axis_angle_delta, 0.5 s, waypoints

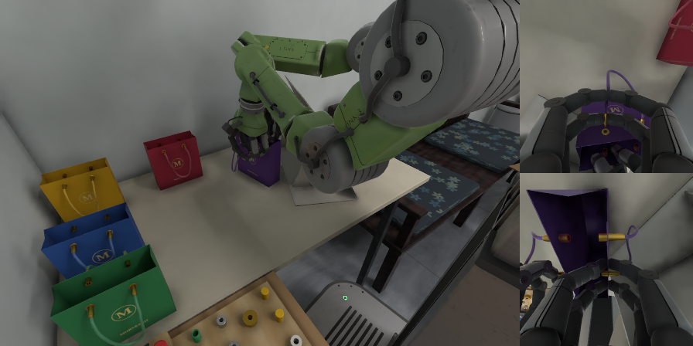R 471 1 141, -31 -2 -95, 8 -100 -1, 0, tips 18 -4 146, 18 8 146, -18 8 146, -18 -5 146. L 463 99 126, 17 2 -99, 98 7 17, 0, tips 18 7 131, 18 -5 131, -18 -9 130, -18 8 130. Base. Camera -17 477 509, 60 -54 -59, -67 -74 -2

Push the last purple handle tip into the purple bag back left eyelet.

right position: 0.0 0.0 -0.1; gripper: 0.0; thumb: 0.0 1.3 -0.7; index: 0.0 -2.3 -1.3; middle: 0.0 -2.1 -1.2; ring: 0.0 2.1 -1.2
left position: 0.2 -2.4 0.1; rotation: -0.87 -0.04 0.49 0.1; thumb: 0.0 -2.2 -2.0; index: 0.0 3.3 -3.3; middle: 0.0 3.3 -3.0; ring: 0.0 -3.2 -3.0
base: 0.0 0.0 0.0
